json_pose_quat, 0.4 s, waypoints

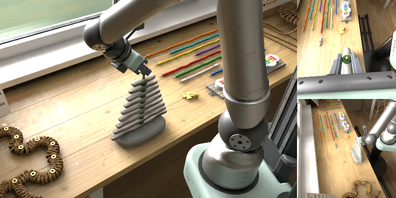R 207 -304 1033, -62 -28 -73, -41 91 0, 22. Base. Camera 449 481 1617, -24 -72 -65, -96 26 7
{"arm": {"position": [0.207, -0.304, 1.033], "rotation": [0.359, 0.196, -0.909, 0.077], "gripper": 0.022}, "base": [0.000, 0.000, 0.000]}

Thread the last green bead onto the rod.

{"arm": {"position": [0.207, -0.304, 1.015], "rotation": [0.358, 0.197, -0.910, 0.077], "gripper": 0.037}, "base": [-0.001, 0.000, 0.000]}
